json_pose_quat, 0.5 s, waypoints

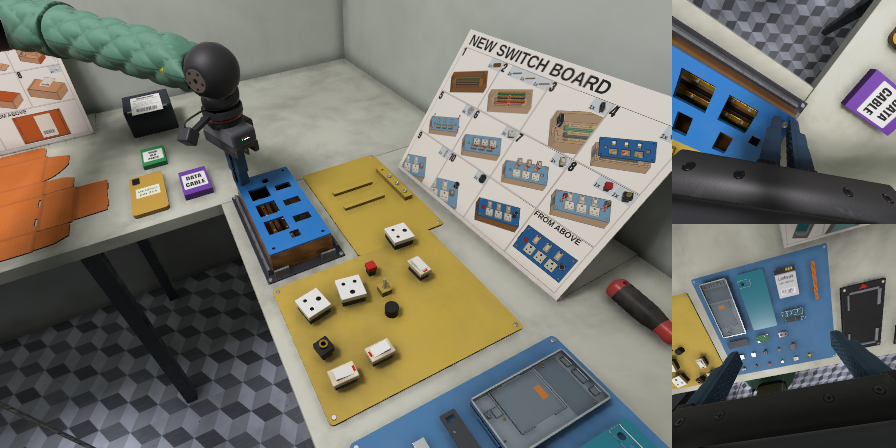R 703 -314 233, 0 0 -100, 0 -100 0, 110. L 531 413 60, 0 0 -100, -34 94 0, 8. Base. Camera 459 -242 489, 28 69 -67, 90 -42 -6
{"right": {"position": [0.703, -0.314, 0.233], "rotation": [0.000, 1.000, 0.000, -0.001], "gripper": 0.110}, "left": {"position": [0.531, 0.413, 0.060], "rotation": [0.000, 0.173, -0.985, 0.000], "gripper": 0.008}, "base": [0.000, 0.000, 0.000]}

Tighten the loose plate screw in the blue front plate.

{"right": {"position": [0.703, -0.314, 0.234]}, "left": {"position": [0.530, 0.414, 0.059], "rotation": [0.000, -0.364, -0.931, 0.001], "gripper": 0.000}}
